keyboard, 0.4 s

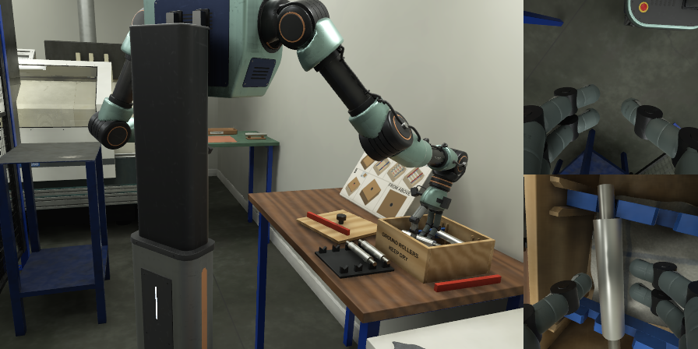R 468 444 1087, -32 94 -14, 79 35 50, 32, tips 0 -25 146, 12 24 146, -12 24 146. L -241 388 1447, 0 100 0, -54 0 -84, 18, tips 0 18 145, 12 -17 147, -12 -17 147. Base. Camera 525, 1 24 97, 100 -3 0

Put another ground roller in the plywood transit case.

R> d1 x12 thumb 0 7 0 index 0 -7 0 middle 0 -6 0
